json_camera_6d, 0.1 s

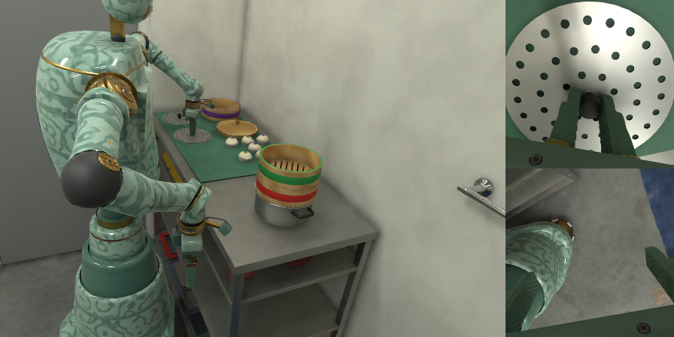R -163 251 951, -11 88 47, 19 48 -86, 110. L -280 -171 1719, -9 88 47, -6 46 -88, 20. Base. Camera 1579, 10 -88 -47
{"right": {"position": [-0.163, 0.251, 0.951], "rotation": [0.976, 0.005, 0.219, 0.190, 0.480, -0.857], "gripper": 0.110}, "left": {"position": [-0.280, -0.171, 1.719], "rotation": [0.995, 0.104, -0.012, -0.059, 0.462, -0.885], "gripper": 0.020}, "base": [0.000, 0.000, 0.000]}

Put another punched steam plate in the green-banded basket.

{"right": {"position": [-0.163, 0.251, 0.951], "rotation": [0.976, 0.005, 0.219, 0.190, 0.480, -0.856], "gripper": 0.110}, "left": {"position": [-0.280, -0.171, 1.719], "rotation": [0.995, 0.104, -0.012, -0.059, 0.462, -0.885], "gripper": 0.000}, "base": [0.000, 0.000, 0.000]}
